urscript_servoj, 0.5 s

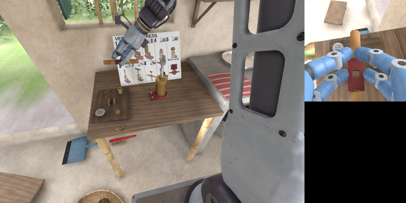R joints -4 21 104 51 56 -17, 851 200 291, 13 65 -75, 99 -17 2, 1, tips 19 -10 143, 18 7 143, -18 18 146, -18 -17 147. Torso joints 356. Camera 309 173 568, 68 -15 -72, -21 -98 0
servoj([-0.0685, 0.3606, 1.8136, 0.8947, 0.9721, -0.2984])
rq_move(253)
set_thumb([0.019, -0.010, 0.143])
set_index([0.018, 0.007, 0.143])
set_middle([-0.018, 0.018, 0.146])
set_ring([-0.018, -0.017, 0.147])
set_torso([0.356])

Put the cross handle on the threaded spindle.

servoj([0.1311, 0.2366, 1.8023, 0.8104, 1.1609, -0.2747])
set_thumb([0.019, -0.011, 0.144])
set_index([0.018, 0.006, 0.143])
set_middle([-0.018, 0.007, 0.143])
set_ring([-0.018, -0.005, 0.142])
